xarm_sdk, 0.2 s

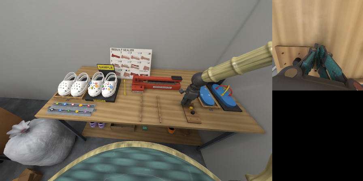R 586 -340 41, 0 0 -100, 97 -26 0, 5. Base. Camera 131 5 609, 70 5 -71, 7 -100 0
arm.set_servo_cartesian([585.5, -340.3, 41.3, 179.8, 0.0, 75.1])
arm.set_gripper_position(38)
base.move(0.0, 0.0, 0.0)

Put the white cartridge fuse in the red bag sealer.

arm.set_servo_cartesian([584.6, -339.9, 47.9, 179.8, 0.0, 75.1])
arm.set_gripper_position(1)
